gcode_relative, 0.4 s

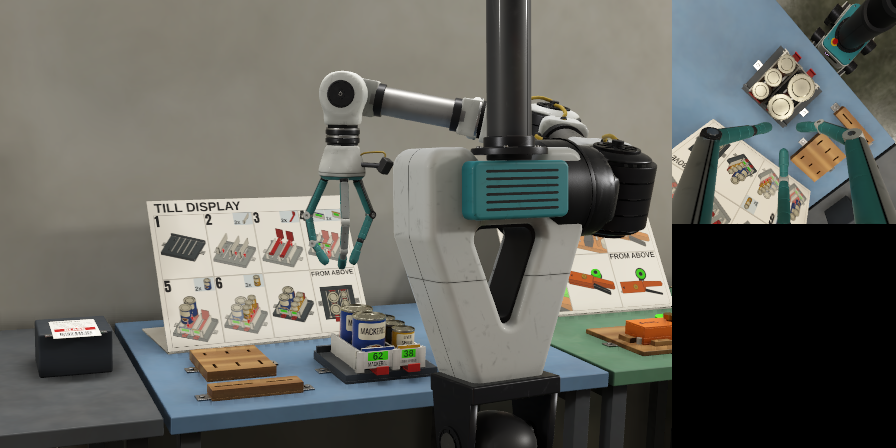R 561 -68 1008, 0 0 -100, -17 99 0, 43, tips 0 -27 199, 24 14 199, -24 14 200. Base. Camera -892 672 1298, 89 -44 -14, -45 -89 2

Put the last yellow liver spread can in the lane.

M2
